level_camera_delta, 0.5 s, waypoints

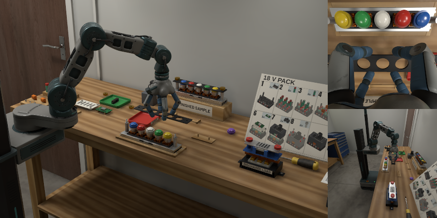R -9 765 1714, 1 100 0, -18 0 98, 65, tips 0 -43 157, 42 0 157, 0 42 157, -42 0 157. Base. Camera 875, 0 40 92, 100 0 0

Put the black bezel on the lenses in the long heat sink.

R453507430500500501485t500510498i482500495m500482495r517500496 B500500500
